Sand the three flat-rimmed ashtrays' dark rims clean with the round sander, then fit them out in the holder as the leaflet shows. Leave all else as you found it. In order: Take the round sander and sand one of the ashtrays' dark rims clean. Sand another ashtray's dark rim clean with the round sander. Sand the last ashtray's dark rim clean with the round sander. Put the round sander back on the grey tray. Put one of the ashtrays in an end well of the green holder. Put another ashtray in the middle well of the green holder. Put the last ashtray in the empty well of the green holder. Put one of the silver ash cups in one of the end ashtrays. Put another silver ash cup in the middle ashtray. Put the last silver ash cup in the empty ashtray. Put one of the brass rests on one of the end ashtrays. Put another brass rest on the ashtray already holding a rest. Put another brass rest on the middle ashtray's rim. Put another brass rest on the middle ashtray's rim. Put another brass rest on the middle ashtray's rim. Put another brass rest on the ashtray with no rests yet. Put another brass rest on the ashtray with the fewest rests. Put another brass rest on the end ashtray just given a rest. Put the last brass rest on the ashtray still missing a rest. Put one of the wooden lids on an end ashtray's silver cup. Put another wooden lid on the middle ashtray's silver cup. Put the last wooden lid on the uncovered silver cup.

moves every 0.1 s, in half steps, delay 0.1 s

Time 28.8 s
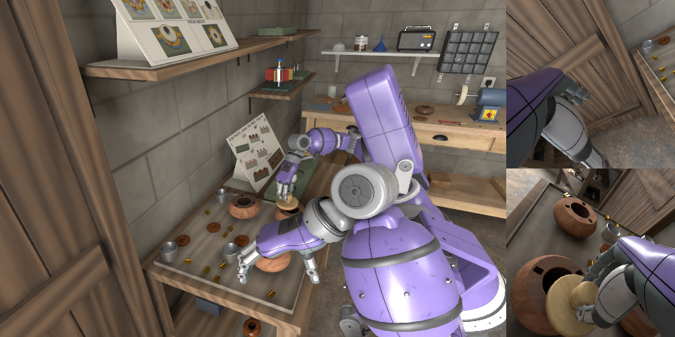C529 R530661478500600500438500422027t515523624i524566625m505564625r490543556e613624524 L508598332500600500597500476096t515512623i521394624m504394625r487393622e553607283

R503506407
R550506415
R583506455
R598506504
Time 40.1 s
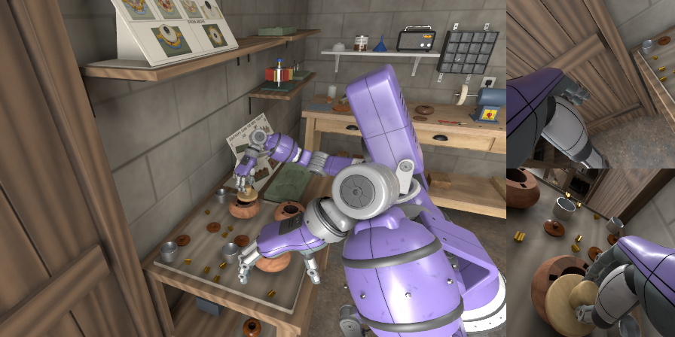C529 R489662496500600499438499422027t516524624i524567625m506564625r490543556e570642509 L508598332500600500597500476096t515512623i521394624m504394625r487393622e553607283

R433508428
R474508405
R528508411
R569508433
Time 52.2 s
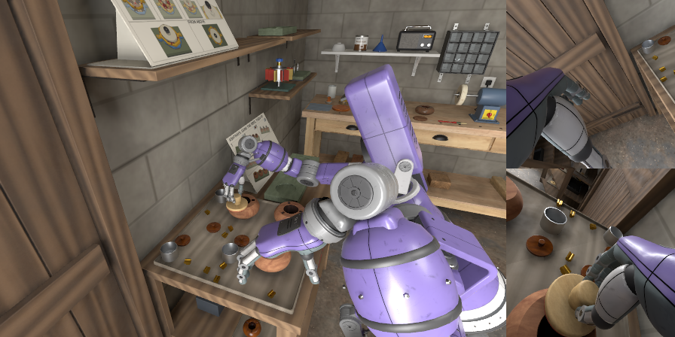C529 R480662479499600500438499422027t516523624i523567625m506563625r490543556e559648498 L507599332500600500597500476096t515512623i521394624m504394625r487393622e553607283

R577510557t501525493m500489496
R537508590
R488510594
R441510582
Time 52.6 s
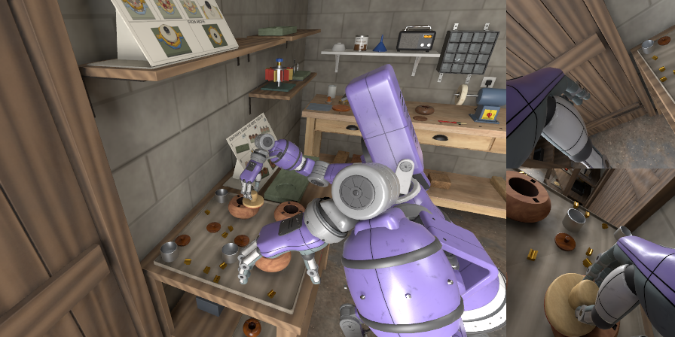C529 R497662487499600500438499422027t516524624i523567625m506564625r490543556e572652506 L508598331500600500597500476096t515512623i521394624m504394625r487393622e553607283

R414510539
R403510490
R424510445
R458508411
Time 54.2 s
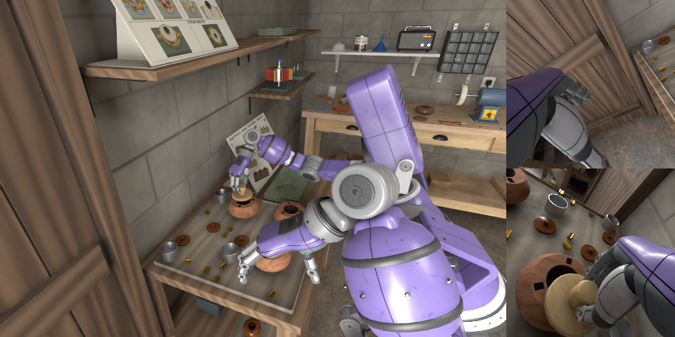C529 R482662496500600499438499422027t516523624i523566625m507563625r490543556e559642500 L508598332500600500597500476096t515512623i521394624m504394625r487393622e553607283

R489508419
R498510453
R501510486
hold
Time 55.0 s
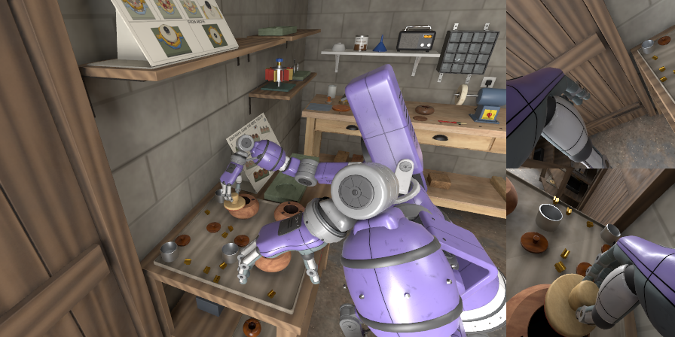C529 R477662481499600500438500422027t515523624i523566625m506563625r490543556e555644495 L508598332500600500597500476096t515512623i521394624m504394625r487393622e553607283

R494480487500510500500
R485488471500520500500
R476492455500528500500
R471498446500534500500
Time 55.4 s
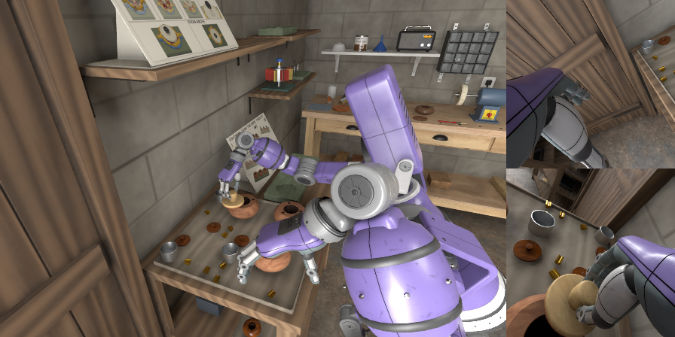C529 R475657478500600500432500427027t515523624i523567625m506563625r490543556e554643494 L508598332500600500597500476096t515512623i521394624m504394625r487393622e553607283

R469500444500536500500
R471504446500538500500
R471508446500538500500
R469514444499536501500
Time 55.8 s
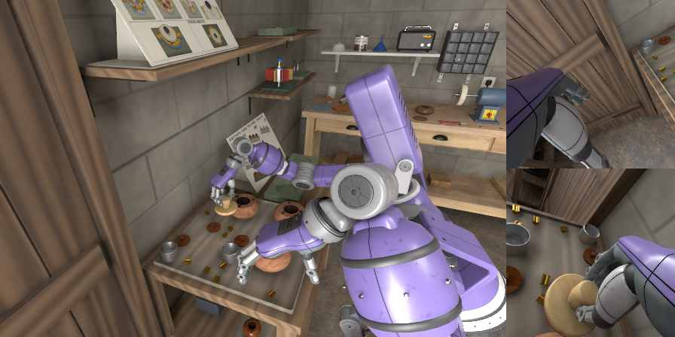C529 R469657467500600500415500447027t515523624i523567625m506563625r490543556e551646489 L508598332500600500597500476096t515512623i521394624m504394625r487393622e553607283

R469520444499536501500
R471522446500536500500
R473522446500536500500
R471524443501536501500
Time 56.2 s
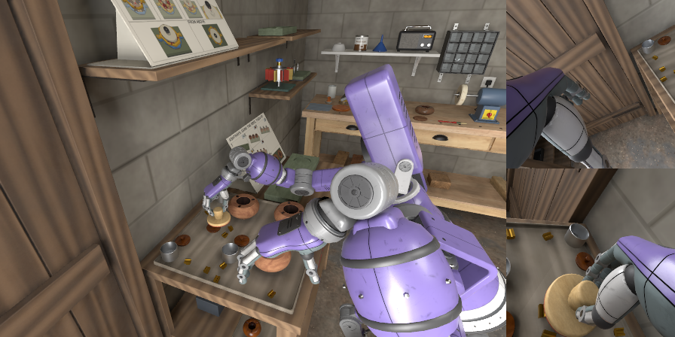C529 R463661455500600500404500471027t515523624i523567625m506563625r490543556e547648481 L508598332500600500597500476096t515512623i521394624m504394625r487393622e553607283

R471524446501536501500
R469526444500536500500
R471528446500536500500
R477528456501528501500
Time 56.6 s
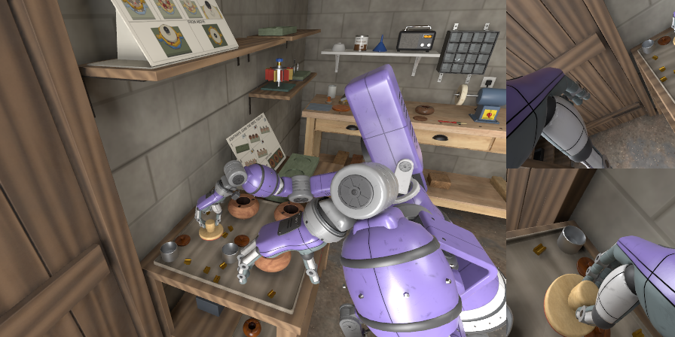C529 R457666445500600500400500495027t515523624i523567625m506563625r490543556e543649471 L508598332500600500597500476096t515512623i521394624m504394625r487393622e553607283

R483526469501520501500
R491522484500512500500
R496518493500506500500
R499512496t503526492i498488497m499488495
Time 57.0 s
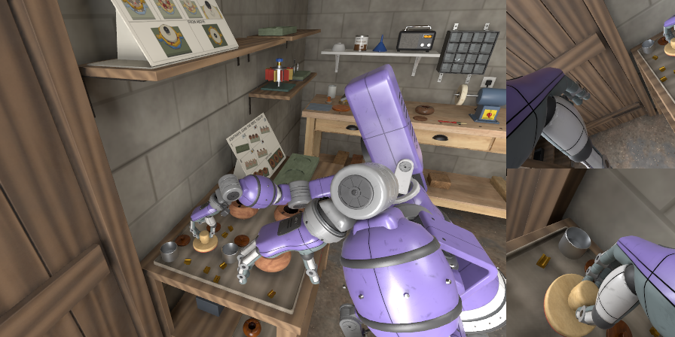C529 R452672436500600500401500514027t515523624i523567625m506563625r490543556e541650463 L508598332500600500597500476096t515512623i521394624m504394625r487393622e553607283

R500504500
hold
hold
R500508500
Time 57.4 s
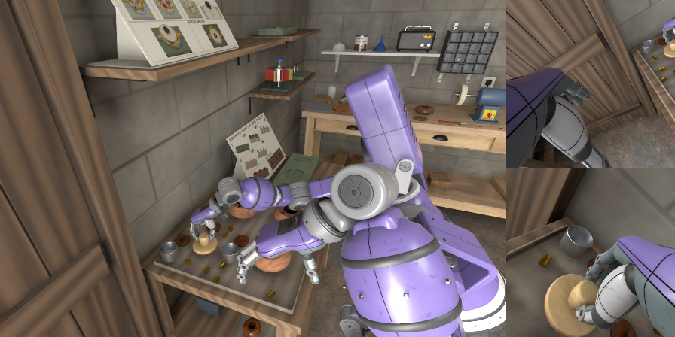C529 R452673436500600500401500515027t515524624i523567625m506563625r490543556e541650462 L508598332500600500597500476096t515512623i521394624m504394625r487393622e553607283

R500514500
R500516500
R500510500
R500508500
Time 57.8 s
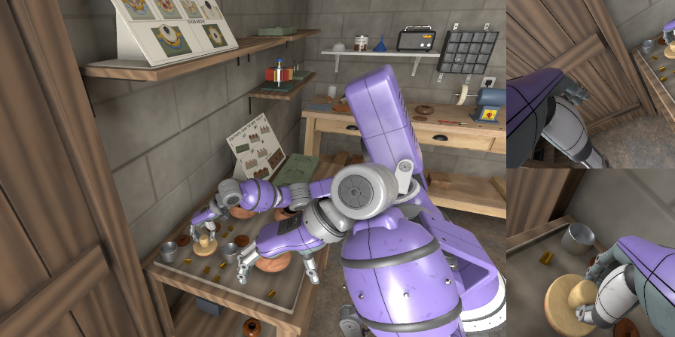C529 R452675436500600500401500515027t516524624i523567625m506563625r490543556e541651462 L508598332500600500597500476096t515512623i521394624m504394625r487393622e553607283

R500506500t501519495i499490497m500491496
Rt500506499i500497499m500497499
Rt500499500i500501500m500501500
Rt500499500i500501500
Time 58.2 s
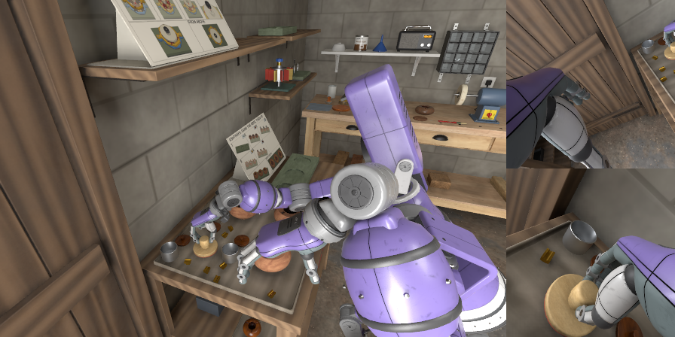C529 R452677436500600500401500515028t515523624i523568625m506564625r490543556e542652462 L508598332500600500597500476096t515512623i521394624m504394625r487393622e553607283

Rt500499500i499502500m500502500
Rt500498500i500502500m500502500
Rt500495500i500505500m500507500r500499502
Rt500492500i500508500m500512500r500499505
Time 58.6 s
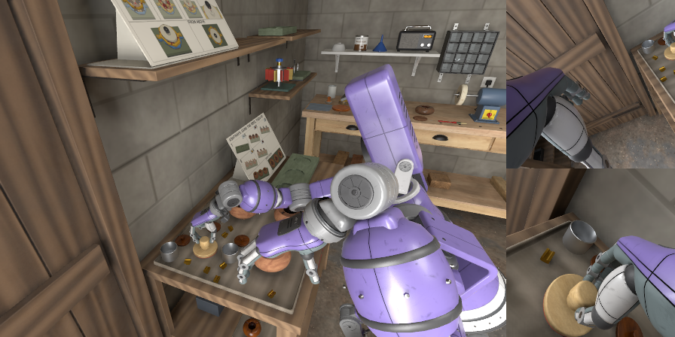C529 R452677436500600500401500515032t515521624i523570625m506566626r490543556e542652462 L508598332500600500597500476096t515512623i521394624m504394625r487393622e553607283

Rt500495500i500507500r500497506
Rt500498500r500498507
Ri501501500m501502500r500499505
Rt500501500r500500504
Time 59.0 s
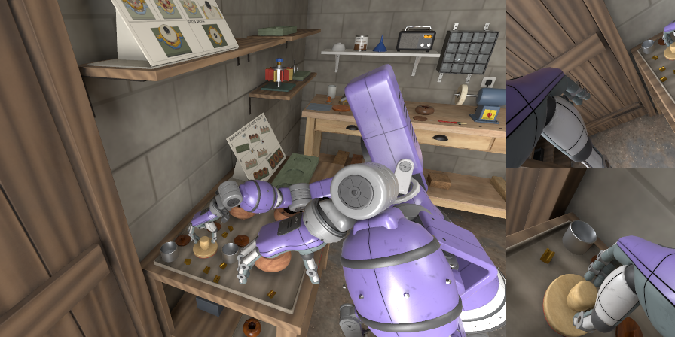C529 R452677436500600500401500515048t515515624i523577626m506577626r490541561e542652462 L508598332500600500597500476096t515512623i521394624m504394625r487393622e553607283

hold
hold
R500478500
R501458501t500498500i500502500m500503500
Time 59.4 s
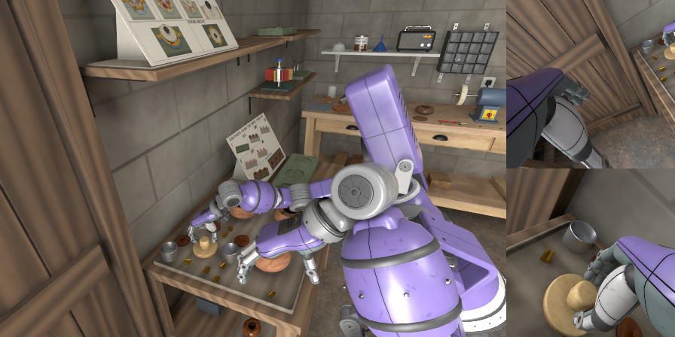C529 R452677436500600500401500515047t515516624i524578626m507578626r490540566e542652462 L508598332500600500597500476096t515512623i521394624m504394625r487393622e553607283

R501456504t500496500i500504500m500505500
R505470512t500496500
R516474536e507494534
R526472562
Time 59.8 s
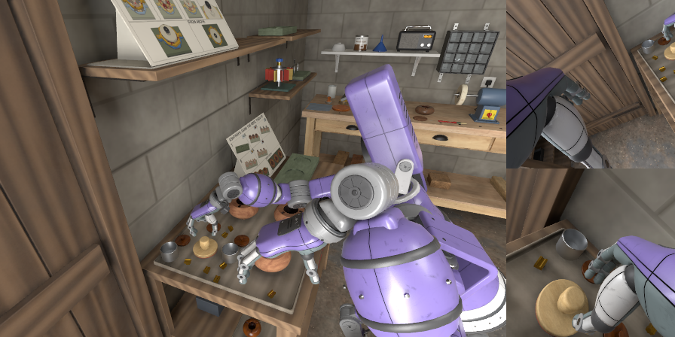C529 R453669438500600500401500515055t515512624i524581626m507582626r490540566e540649463 L508598332500600500597500476096t515512623i521394624m504394625r487393622e553607283

R535472584
R540478593
R541482597
R540488599
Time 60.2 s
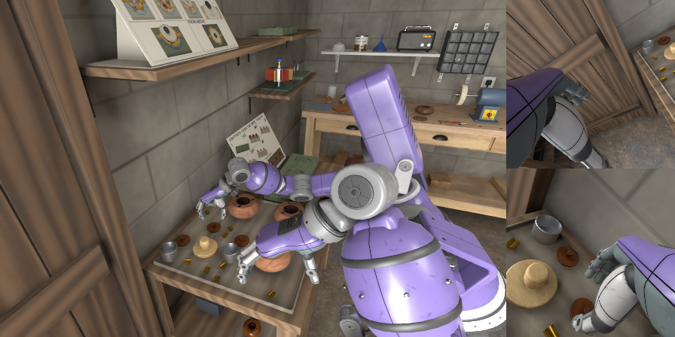C529 R461663455499600500401499515055t515512624i524582626m507582626r490540566e545650475 L508598332500600500597500476096t515512623i521394624m504394625r487393622e553607283

R541494597
R540502596
R540506593
R535510584
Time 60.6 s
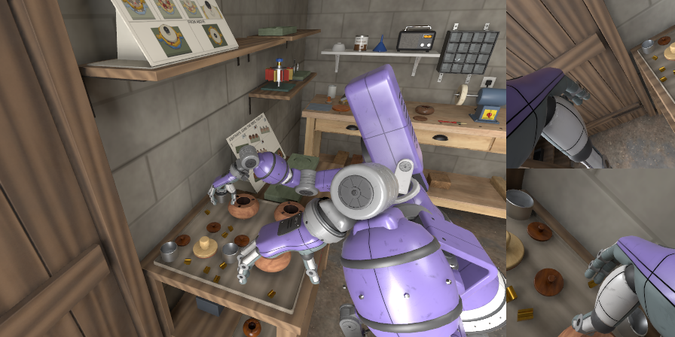C529 R469662476500600500401500515055t515512624i524582626m507582626r490540566e554652488 L508598332500600500597500476096t515512623i521394624m504394625r487393622e553607283

R529512568
R521510551
R511506525
R502502509
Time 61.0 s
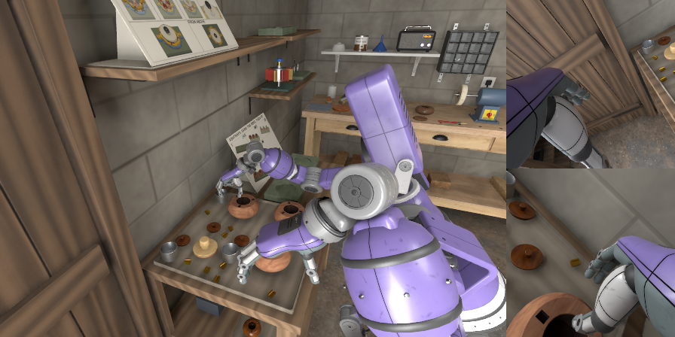C529 R475664489500600500401500515055t515512624i524582626m507582626r490540566e562654496 L508598332500600500597500476096t515512623i521394624m504394625r487393622e553607283

R500500500
hold
R500504500
R500520500
R501538499
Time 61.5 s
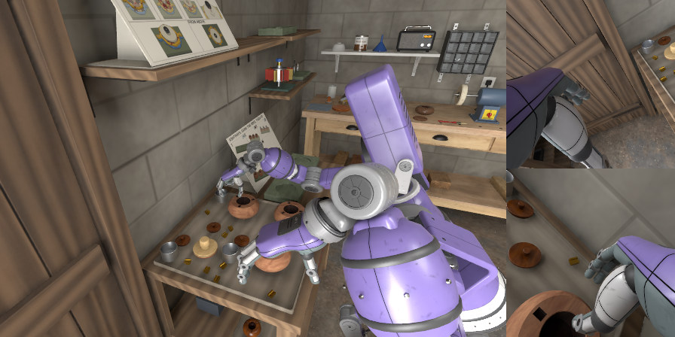C529 R475665489500600500401500515055t515512624i524582626m507582626r490540566e562654496 L508598332500600500597500476096t515512623i521394624m504394625r487393622e553607283

R501546499
R500542500e515514502
R500534500
R500526500t500502500i500498500m500497500
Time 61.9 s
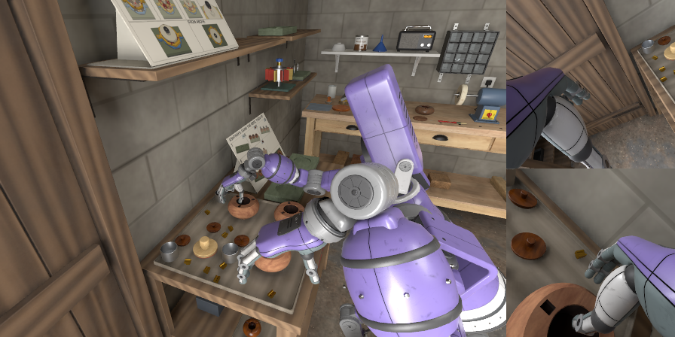C529 R475673489500600500401500515055t515512624i524582626m507582626r490540566e565658496 L508598332500600500597500476096t515512623i521394624m504394625r487393622e553607283

R500518500t500506500m500497499
R500512500t500502500
Rt500506500i500497500m500497500
Rt500499500i500499500m500500501
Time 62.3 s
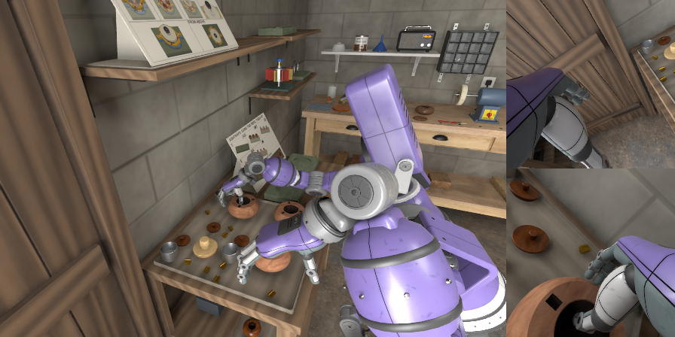C529 R475677489500600500401500515050t515516624i524580626m507580625r490540566e566659496 L508598332500600500597500476096t515512623i521394624m504394625r487393622e553607283

Rt500502500i500497500m500498500
Rt500504500i500494500m500495500
Rt500504500
Rt500504500i500494500m500495500
